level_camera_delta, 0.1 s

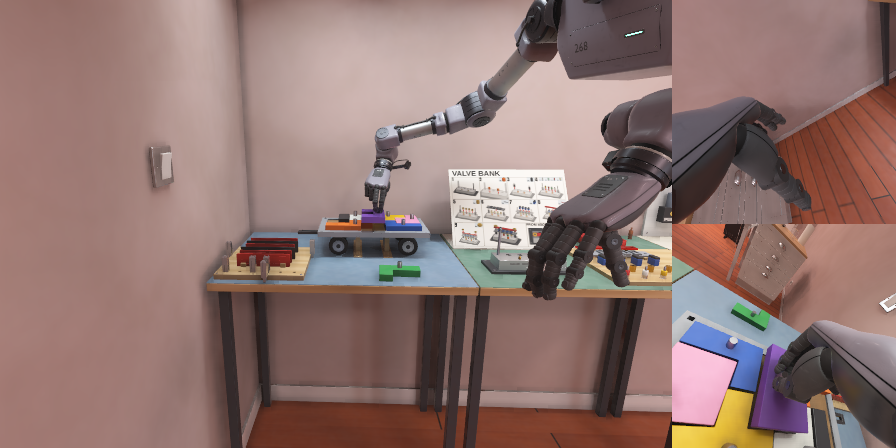R 149 280 1322, -7 100 0, -32 -3 -95, 5, tips 15 36 124, 21 55 125, 5 56 125, -12 43 56, -28 40 51. L 305 193 466, 3 100 -9, 99 -2 12, 96, tips 15 12 123, 26 -105 124, 5 -106 125, -16 -106 122, -40 -102 103. Base. Camera 415, 0 24 97, 100 0 0

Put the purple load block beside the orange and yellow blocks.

R500500499501499499495t502520492i499491496m500486492r500500500l500500500 L500500500
